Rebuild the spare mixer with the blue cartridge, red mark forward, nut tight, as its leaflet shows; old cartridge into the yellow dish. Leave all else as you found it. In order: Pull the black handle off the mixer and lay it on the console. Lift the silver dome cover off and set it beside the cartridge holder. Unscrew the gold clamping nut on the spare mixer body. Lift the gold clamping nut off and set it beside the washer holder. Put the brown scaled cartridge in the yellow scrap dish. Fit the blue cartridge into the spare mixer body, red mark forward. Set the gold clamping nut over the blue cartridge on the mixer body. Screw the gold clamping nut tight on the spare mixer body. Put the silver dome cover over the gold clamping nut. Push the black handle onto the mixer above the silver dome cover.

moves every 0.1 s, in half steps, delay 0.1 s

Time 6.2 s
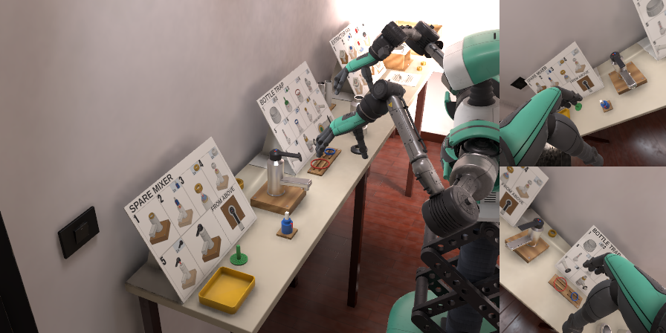C530 R582688672500600499405501532096t515488623i521606624m504606625r487607622l472604602e649664734 L558692582500600499595499469096t515512623i521394624m504394625r488393622l472396602e607689509

hold
B500500495
B500500482
B500500464
B500500449
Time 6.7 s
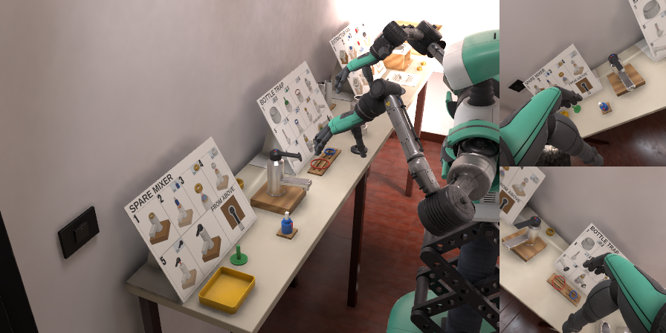C530 R586688678501600500408501538096t515488623i521606624m504606625r487607622l472604602e655664735 L556692590500600499593499462096t515512623i521394624m504394625r488393622l472396602e601689512

B500500438
B500500432
B500500431
B500500437
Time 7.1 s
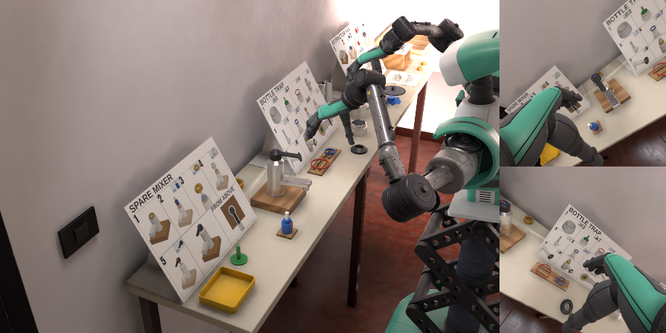C530 R597688693500600499416501554096t515488623i521606624m504606625r487607622l472604602e677664737 L553692611500600499585499447096t515512623i521394624m504394625r488393622l472396602e582689528

B500500448
B500500463
B500500481
hold
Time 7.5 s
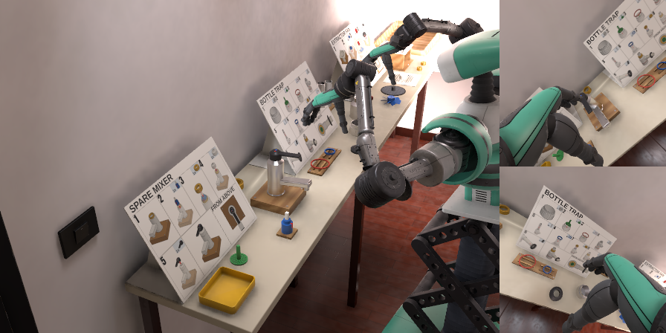C530 R606688701500600499422501563096t515488623i521606624m504606625r487607622l472604602e691664736 L553691625500600499578499438096t515512623i521394624m504394625r488393622l472396602e573689539

hold
hold
hold
hold
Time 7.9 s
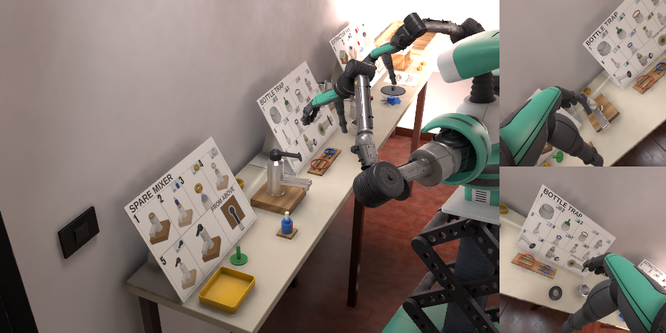C530 R606688701500600499422501563096t515488623i521606624m504606625r487607622l472604602e690664736 L553691625500600499578499438096t515512623i521394624m504394625r488393622l472396602e573689539

hold
Lr500504501
Li501500500m501500500r500524499l501512505
Li502500500m502500500r501557481l504543504
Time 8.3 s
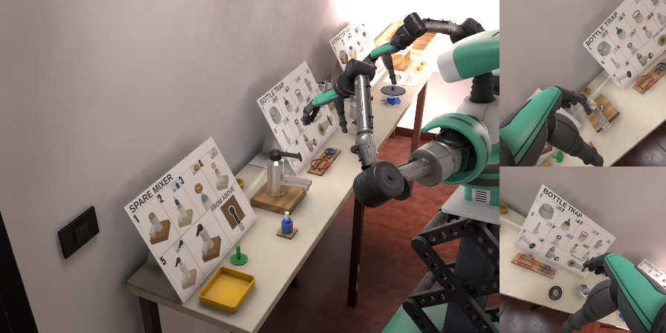C530 R606688701500600499422501563096t515488623i521606624m504606625r487607622l472604602e690664736 L553691625500600499578499438096t515512623i521394624m504394625r488402623l472399604e573689539

Li502500500r502559455l507562480
Lr503536450l505549456
Lr501510468l502521458
Ll500501477
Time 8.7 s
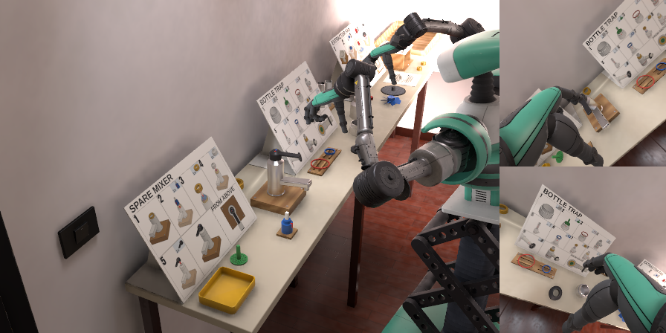C530 R606688701500600499422501563096t515488623i521606624m504606625r487607622l472604602e690664736 L553691625500600499578499438096t515512623i523394624m506394625r490460572l478463568e573689539

Lr500500498l500499493
L496500502500502500500t500496501i501507501m500504500r500500496l501499497
L485500507500508500500t500491501i500512501m500509500
L473500512500516500500t500489501i500514501m500512500
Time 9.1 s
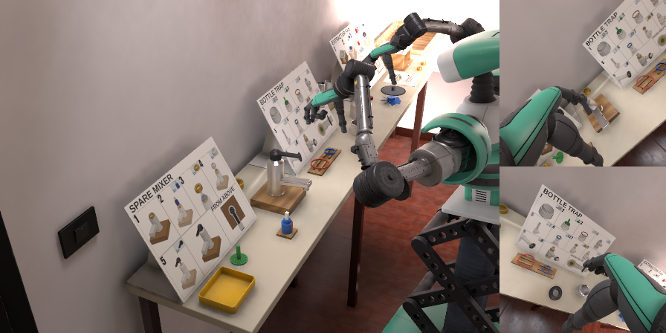C530 R606688701500600499422501563096t515488623i521606624m504606625r487607622l472604602e690664736 L552691626500600499577499436093t515508624i524402625m506398625r490460567l479461560e573689539

L456502520500526500500t500487500i500512500m500512500
L445504523500534500500t500488500i500511500m500512500
L439504526501536502500t500488500i500509500m500512500
L437504526501536502500t500494500i500504500m500505500
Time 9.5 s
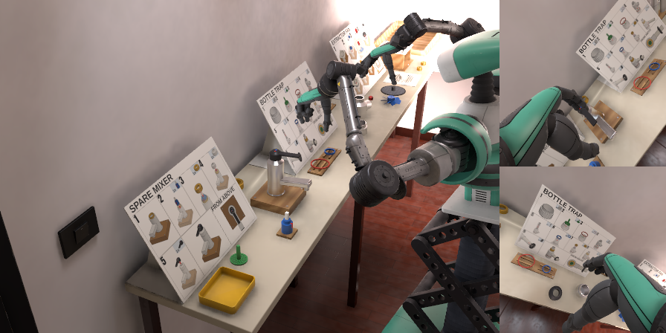C530 R606688701500600499422501563096t515488623i521606624m504606625r487607622l472604602e690664736 L541692630500600499561499421062t515492624i523417626m506414625r490460566l479461560e570691543

L440504527501536502500t500495500i500502500m500505500
L444508526501538502500t500495500i500503500l500500499
L446514522501538502500t500501500i500501500m500501500
L450518521501536502500t500497500i500502500m500502500
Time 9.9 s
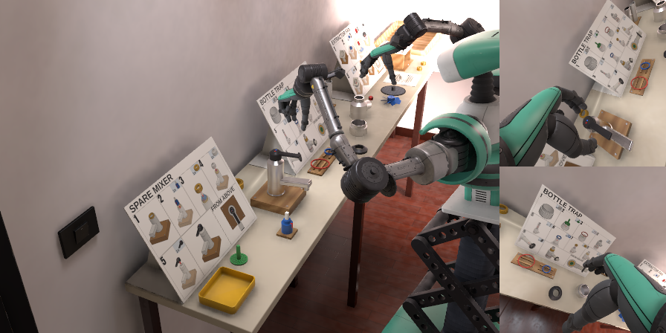C530 R606688701500600499422501563096t515488623i521606624m504606625r487607622l472604602e690664736 L529694635500600499537499407053t515487624i523420626m506418625r490460566l479461559e565692551

L456524520500536500500t499500500i500499500m500501500
L462530517500536500500t500499500
L467536515501536502500t500501500
L472542511501536502500e491510524
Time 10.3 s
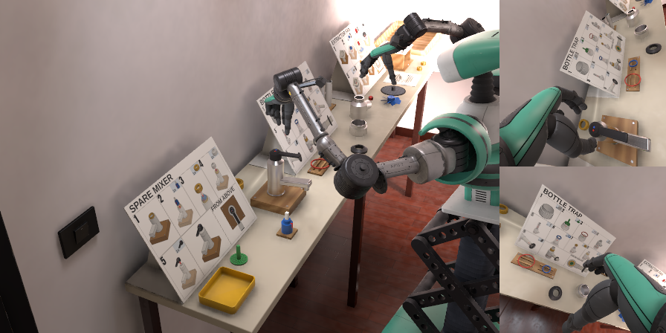C530 R606688701500600499422501563096t515488623i521606624m504606625r487607622l472604602e690664736 L520701639500600499508499400053t515487624i523419626m506419625r490460566l478461559e562695558

L477548508501536502500e492508521
L484548507501532502500
L489540505500526500500
L493528503500518500500
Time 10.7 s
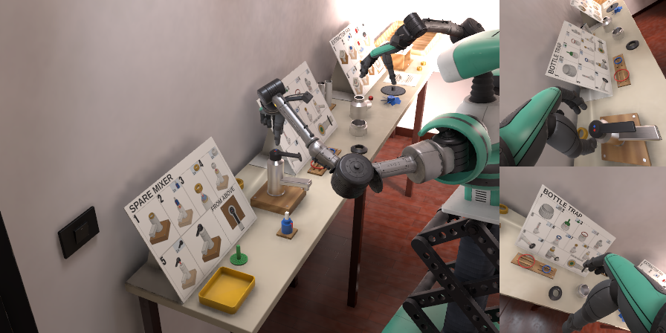C530 R606688701500600499422501563096t515488623i521606624m504606625r487607622l472604602e690664736 L516710640500600500488500401053t515487624i523419626m506419625r490460566l478461559e561697562

L498512501
hold
hold
hold
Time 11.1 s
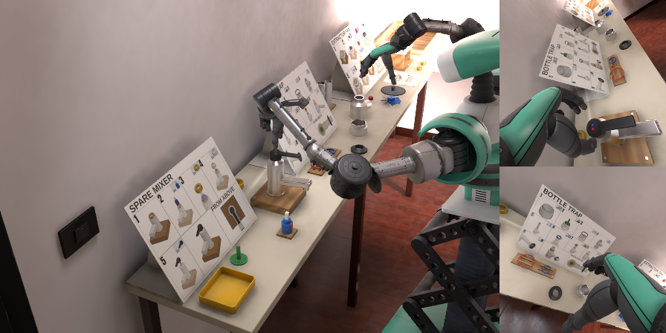C530 R606688701500600499422501563096t515488623i521606624m504606625r487607622l472604602e690664736 L516711641500600500485500401053t515487624i523419626m506419625r490460566l478461559e560698563

L496518500t500499500
L492538502t500494500i500503500m500503500r500499499
L492546502t500498500i500502500m500502500r500499500
L496542502t500495500i500505500m501505500l500500501
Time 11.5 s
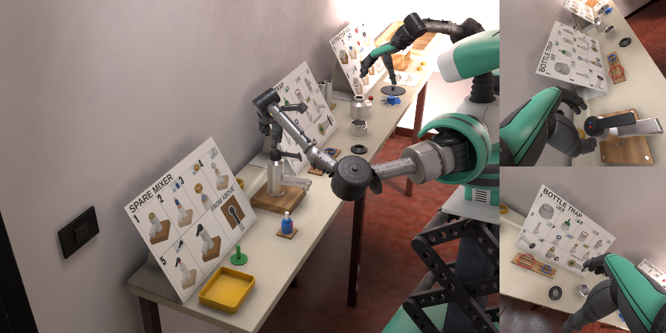C530 R606688701500600499422501563096t515488623i521606624m504606625r487607622l472604602e690664736 L515719641500600500485500401048t515484624i523421626m506421625r490460566l478461559e561700562

L500536500t500496500i500505500m501505500r500500501
L500532500t500496500i500505500m500505500
L500518500t500496500i500506500m500505500
Lt500496500i500506500m500505500
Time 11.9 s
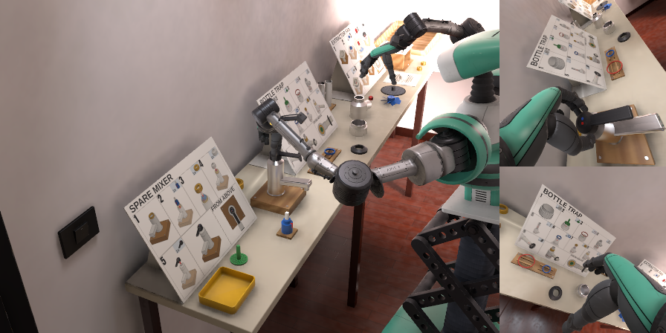C530 R606688701500600499422501563096t515488623i521606624m504606625r487607622l472604602e690664736 L515724641500600500485500401038t515480624i523427626m506427625r490460566l478461560e561702560

Lt500496500i500503500m500505500
Lt500497499i500503499m500502499
Lt501491498i500506498m500504498r500500498l501500498
Lt501484496i499509498m500507497r500500497
Lt501483496i499509498r500500497l501500497
Lt501483496i499510498m499508498r500500497
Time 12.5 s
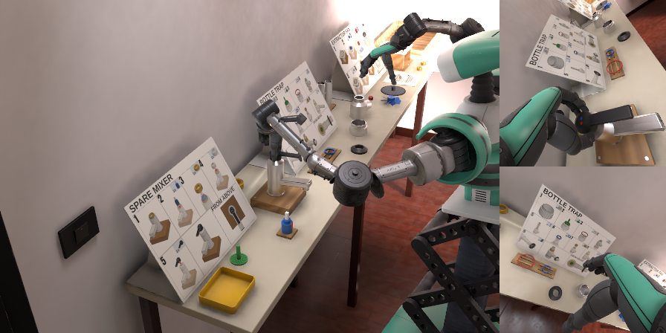C530 R606688701500600499422501563096t515488623i521606624m504606625r487607622l472604602e690664736 L515724641500600500485500401033t515477624i524429625m507429625r490460564l479461558e561702560

Lr500500497l501500497
Lr500500497
L501496497r500500497l500500498
Lr500499497l500500498
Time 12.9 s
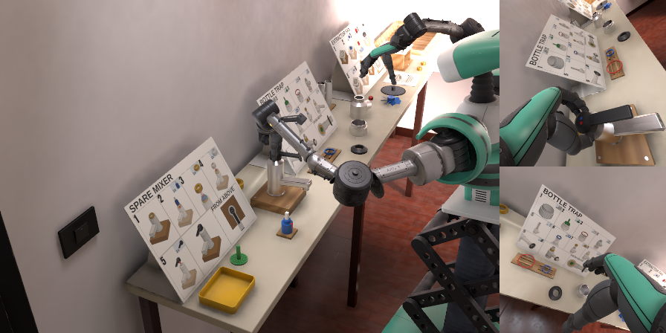C530 R606688701500600499422501563096t515488623i521606624m504606625r487607622l472604602e690664736 L515724641500600500485500401033t515477624i524429625m506430625r490460560l479461555e561702560

hold
Lr500499498l500499498
L502488499
L502466499
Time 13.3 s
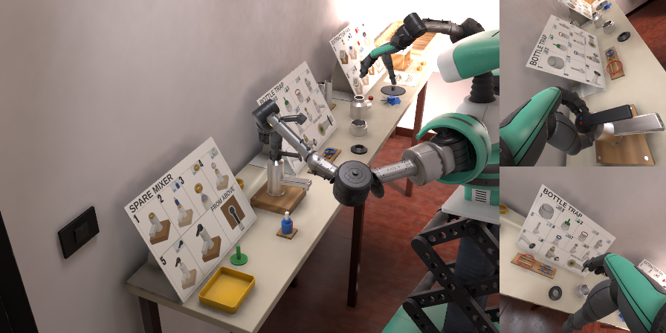C530 R606688701500600499422501563096t515488623i521606624m504606625r487607622l472604602e690664736 L515723641500600500485500401033t515477624i524429625m506430625r490459558l478460552e561702560

L506446499500494500500t502484497r500499498l500499499
L518438501500484500500
L542456505500476500500e510484469
L574494508500472500500t502483496r499498499l500499499e521490444
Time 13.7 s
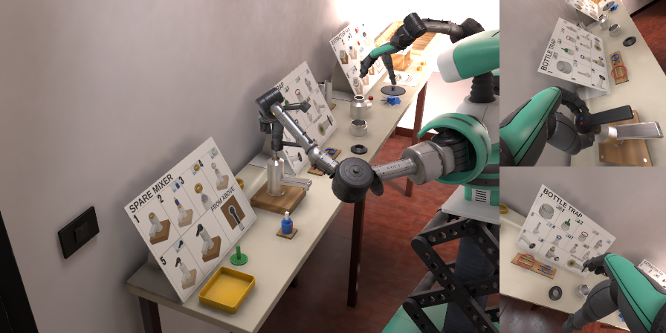C530 R606688701500600499422501563096t515488623i521606624m504606625r487607622l472604602e690664736 L519713641499600500495500400033t515478624i524429625m506430625r490458556l478459551e562698559

L595526510500470500500
L601542509499468498500
L597552511501468497500
L588562510501466497500
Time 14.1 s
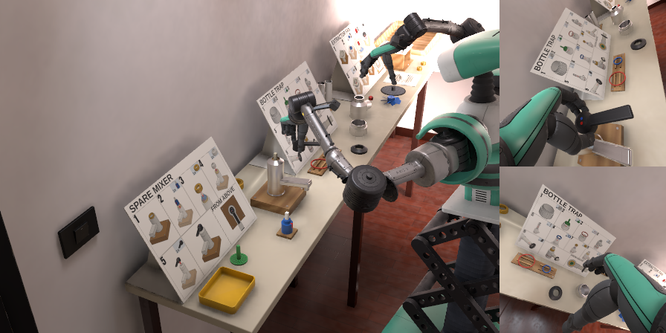C530 R606688701500600499422501563096t515488623i521606624m504606625r487607622l472604602e690664736 L541722644499600499520499402033t515478624i524429625m506430625r490457555l478458551e568698545

L572576509499466498500
L556590507499466498500
L537600505502466499500
L521604503502466499500
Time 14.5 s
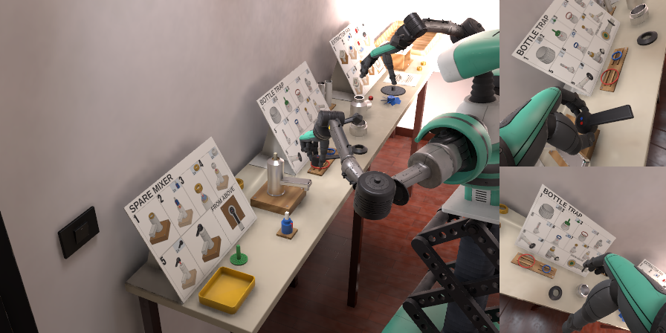C530 R606688701500600499422501563096t515488623i521606624m504606625r487607622l472604602e690664736 L551741645500600499544499410033t515478624i524429625m506430625r490457555l478458551e572699540

L509600500500470500500
L504590500500474500500
L502572499500480500500
L500550500
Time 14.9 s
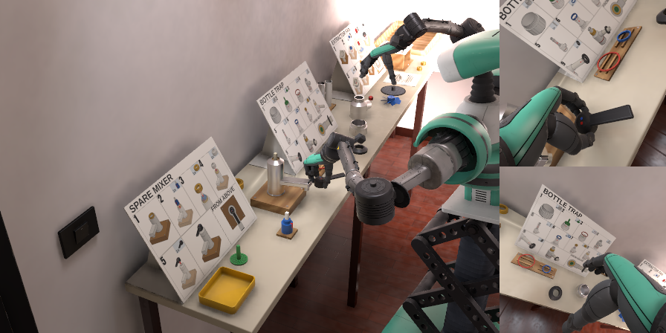C530 R606688701500600499422501563096t515488623i521606624m504606625r487607622l472604602e690664736 L552758645500600499558499418033t515478624i524429625m506430625r490457555l478458551e572703541

L498536501500496500500
L500530500
L502522499
hold
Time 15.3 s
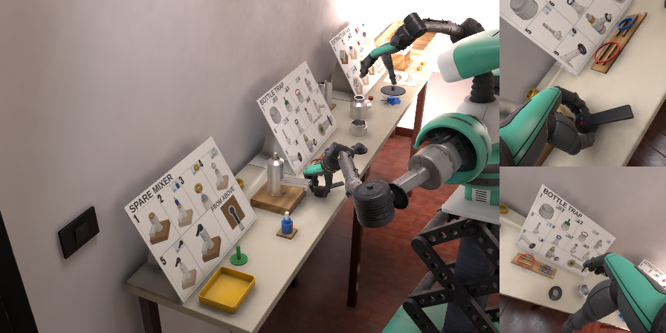C530 R606688701500600499422501563096t515488623i521606624m504606625r487607622l472604602e690664736 L552764645500600499559499419033t515478624i524429625m506430625r490457555l478458551e572705541

L500500500
hold
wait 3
L498500501
hold
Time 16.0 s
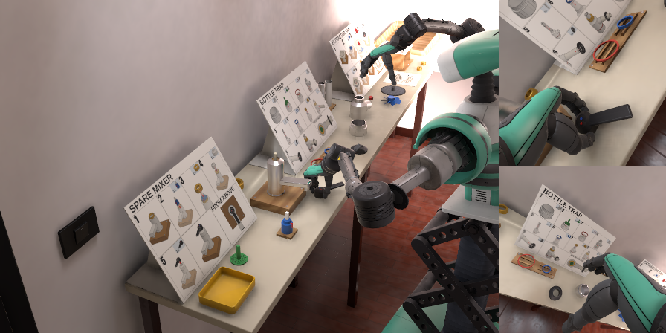C530 R606688701500600499422501563096t515488623i521606624m504606625r487607622l472604602e690664736 L552764645500600499559499419033t515478624i524429625m506430625r490457555l478458551e572706541

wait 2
Lt501491498i499505499m500504499
Lt501500500i500501500m500501500
Lt500501500i500499500m500499500
Lt500501500i500498500m500498500
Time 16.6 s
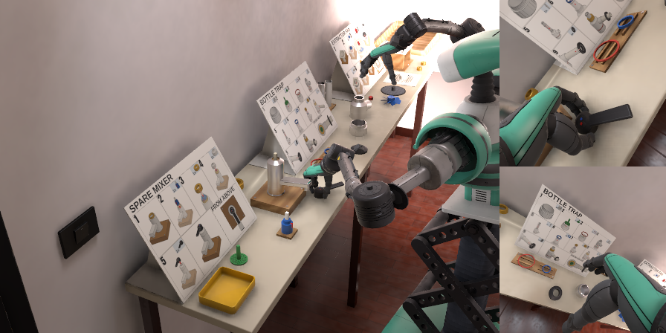C530 R606688701500600499422501563096t515488623i521606624m504606625r487607622l472604602e690664736 L552764645500600499559499419036t516480624i524428625m506429625r490457555l478458551e572706541

L500502500t500501500i500497500m500497500
Lt500502500i500497500m500497500
L500500500t500503500i500497500m500497500
Lm500497500
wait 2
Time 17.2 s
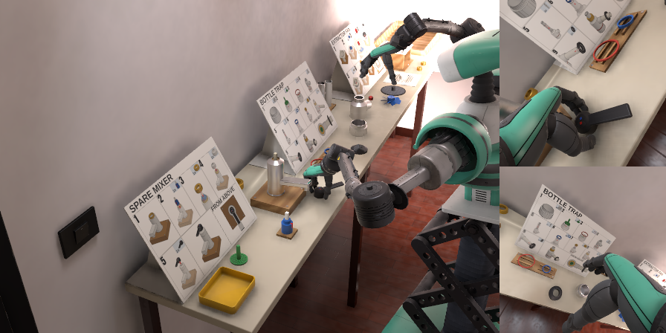C530 R606688701500600499422501563096t515488623i521606624m504606625r487607622l472604602e690664736 L552765645500600499559499419043t515483624i524424625m506425625r490457555l478458551e572706542

L500486500t500502500i500497500m500497500r500502504l501502503
L500460500r500501503l500501503
L500430500t500504500i500495500m500495500r500502507l501502506
L502408499500502500500t500509500i500492500m500491500r500501504l500501504
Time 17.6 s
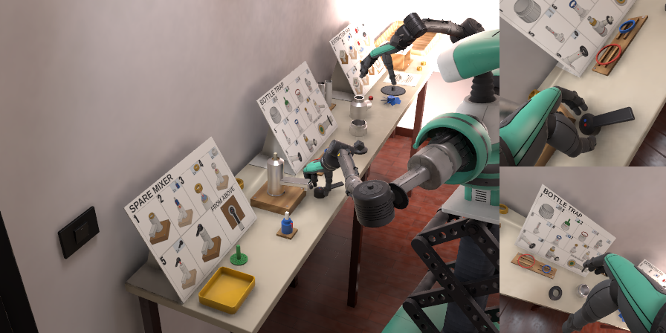C530 R606688701500600499422501563096t515488623i521606624m504606625r487607622l472604602e690664736 L552757645500600499559500419049t515485624i524421625m506421625r490458560l478460554e572704541

L499396498500504500500l500500503
L496392500t500505500r500500502l500500502e494474505
L487394500500504500500
L471396498500504500500r500500502
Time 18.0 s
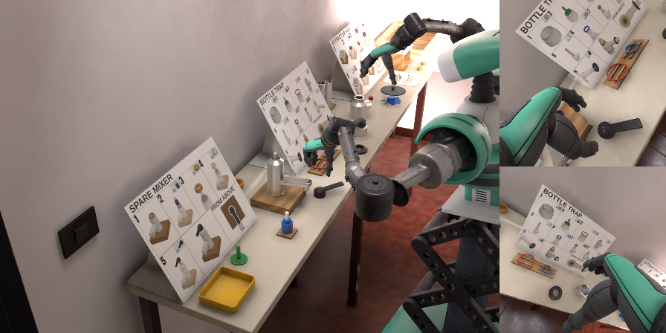C530 R606688701500600499422501563096t515488623i521606624m504606625r487607622l472604602e690664736 L550733645499600500557500418064t515493624i524414625m506414625r490459564l478460558e571699541

L451406494499504498500r500500502l501500501
L430420492499504498500
L414438491500504500500
L405456489r500501501
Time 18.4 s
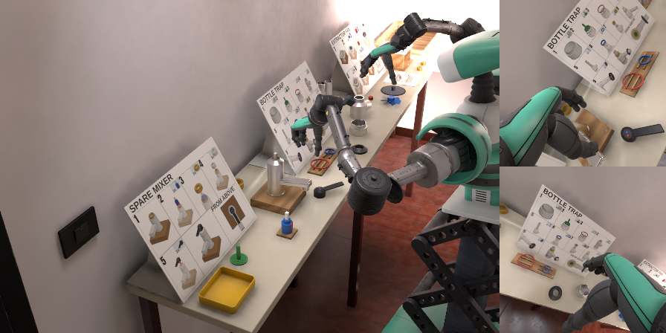C530 R606688701500600499422501563096t515488623i521606624m504606625r487607622l472604602e690664736 L537718644500600499555499416064t515493624i524414625m506414625r490459565l479460559e568697546

L398470489501504502500
L396484488
L416512490498504501500
L451550494
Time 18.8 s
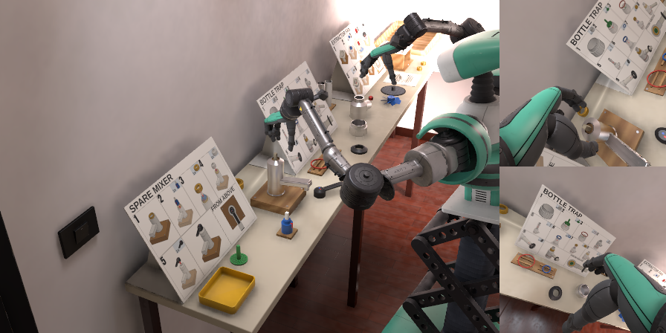C530 R606688701500600499422501563096t515488623i521606624m504606625r487607622l472604602e690664736 L517715641501600499552499415064t515493624i524414625m506414625r490460566l479460559e565699552

L481570498t500498500i500501500m500501500
L497570497501500502500t500493500i499503500m500503500r500500499
L502556499t500495500i500505500m500505500r500499500
L500546500t500495500i500505500m500505500r500499500
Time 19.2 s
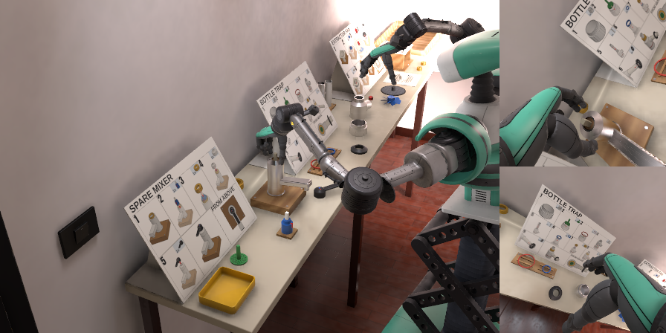C530 R606688701500600499422501563096t515488623i521606624m504606625r487607622l472604602e690664736 L515730641500600499552499414055t515488624i524418625m506417625r490460566l479460559e566701550

L500530500t500496500i500505500m500505500e505500491
L500514500i500505500m500505500e502494495
Lt500501500i499500500m500505500r500501500
Li500499500m500505500
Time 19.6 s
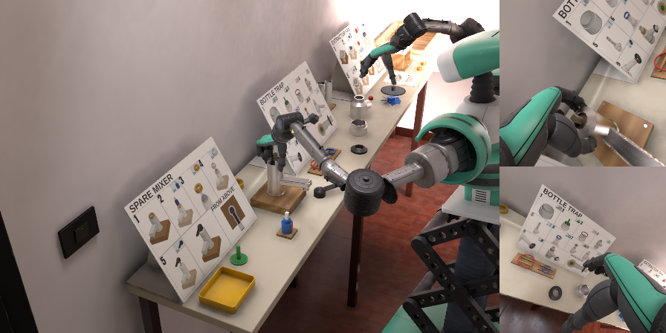C530 R606688701500600499422501563096t515488623i521606624m504606625r487607622l472604602e690664736 L514733641500600499552499414051t515487625i524421626m506422625r490459566l479460559e566701549

Lt500497500i500502500m500501500
Lt500490499i500505499m500502499r500500498l500500499
Lt501485498i499507499m500504498r500500497l500500497
L502488499t501485498i499507499m500506498r500500497l501500497
L500468500t501485498i499508499m500507498r500500497
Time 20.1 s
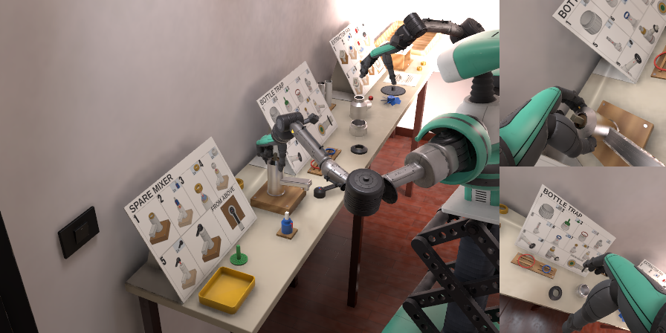C530 R606688701500600499422501563096t515488623i521606624m504606625r487607622l472604602e690664736 L515732641500600499552499415048t515485624i524421625m506423625r490460563l479460557e566701549

L501450502i500509499m500507499r500500497l501499498
L501440502r500500497l500500498
L501434497r500500497l500500498
L499428494500504500500i499508499r500499497l500500498
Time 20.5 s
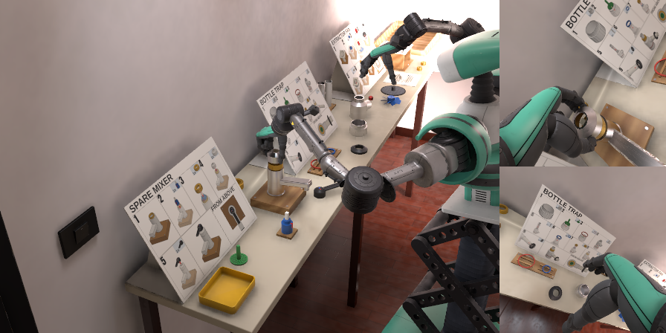C530 R606688701500600499422501563096t515488623i521606624m504606625r487607622l472604602e690664736 L515723641500600499552499415048t515485624i524422625m506423625r490460560l479460554e565699551

L498442472500506500500
L492470435500510500500r500499498l500499498
L489496404500512500500
L489514393500512500500
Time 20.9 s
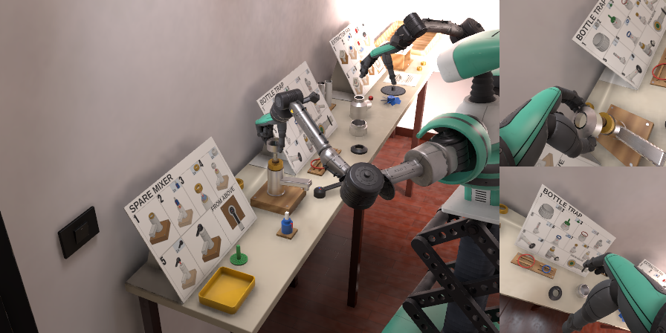C530 R606688701500600499422501563096t515488623i521606624m504606625r487607622l472604602e690664736 L514713632500600499547499412048t515485624i524422625m506423625r490459557l478459552e568697545

L489524393500510500500r500499499l500499499
L487526394500510500500
L488528396500510500500
L488530396500510500500r499498499
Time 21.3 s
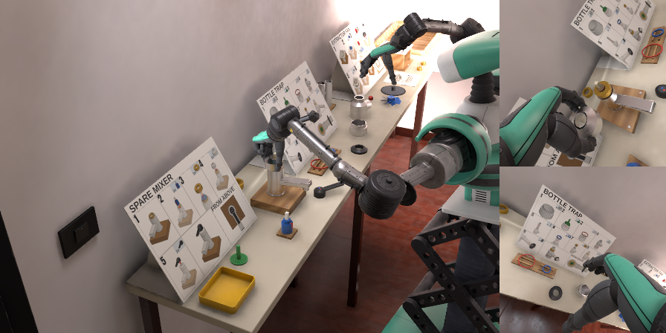C530 R606688701500600499422501563096t515488623i521606624m504606625r487607622l472604602e690664736 L511718610499600499540500408048t515485624i524422625m506423625r490459556l478458551e579693532

L489538399500512500500
L490550406499512498500
L490568421497512499500
L492586440498512501500
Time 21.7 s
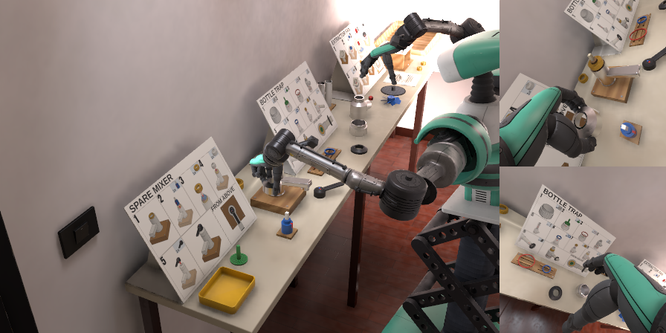C530 R606688701500600499422501563096t515488623i521606624m504606625r487607622l472604602e690664736 L509727590500600500532500405048t515485624i524422625m506423625r490457556l478458551e586688525

L494598459498514501500
L498604477500512500500
L500600491500510500500
L499590498500508500500
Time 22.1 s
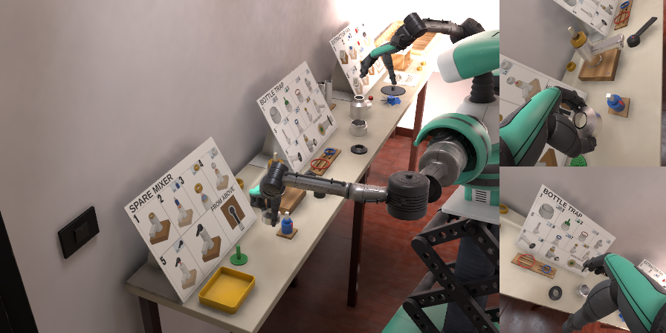C530 R606688701500600499422501563096t515488623i521606624m504606625r487607622l472604602e690664736 L509747582500600499524499403048t515485624i524422625m506423625r490457556l478458551e586689526

L501572502498508501500
L500550500
L503536501
L500528500
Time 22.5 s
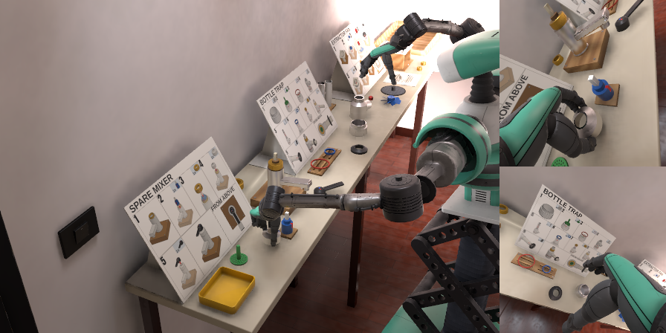C530 R606688701500600499422501563096t515488623i521606624m504606625r487607622l472604602e690664736 L508762582500600499519499402048t515485624i524422625m506423625r490457556l478458551e584692527

L502522499
L500510500
hold
hold
